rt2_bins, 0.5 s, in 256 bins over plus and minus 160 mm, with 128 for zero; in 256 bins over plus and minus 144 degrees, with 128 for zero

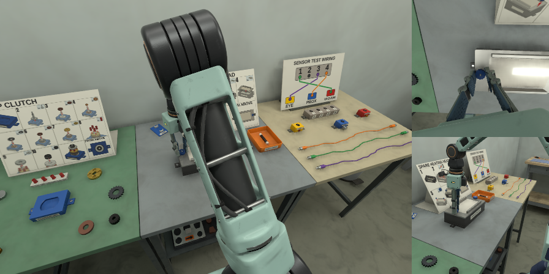R 544 44 94, -1 1 -100, 29 -96 -1, 26. Base. Camera 0 110 650, 71 -22 -67, -30 -95 0

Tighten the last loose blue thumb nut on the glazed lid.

0 128 128 128 128 128 129 179 128 128 128
